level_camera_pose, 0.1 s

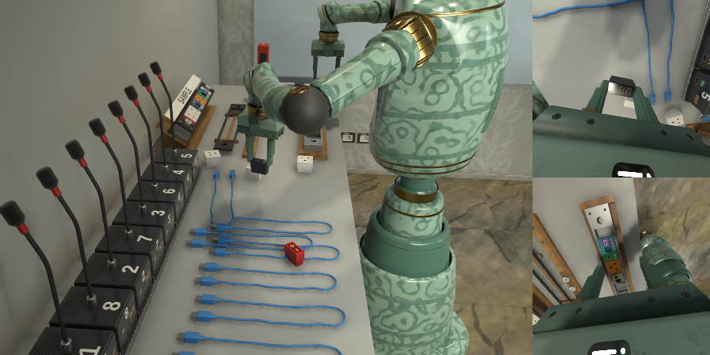R 216 501 1721, -1 100 -1, 100 1 -7, 63. L -8 567 1177, -1 100 0, -92 -1 39, 44. Base. Camera 1474, 1 47 88, 100 -1 0
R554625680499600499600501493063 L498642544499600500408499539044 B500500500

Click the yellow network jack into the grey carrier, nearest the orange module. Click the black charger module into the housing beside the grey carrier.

R554625680500600499600500493063 L505641559499600500406499534034
